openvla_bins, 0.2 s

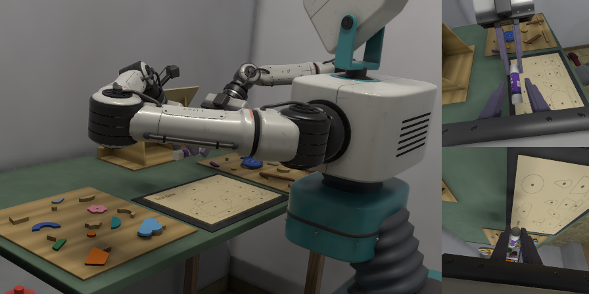R -55 7 1412, -49 79 -37, 79 22 -57, 24. L -89 0 1363, 37 58 73, 79 22 -57, 46. Camera 469, 9 -96 -25

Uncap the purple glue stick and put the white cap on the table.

128 128 128 128 128 128 0 134 136 139 129 129 126 91
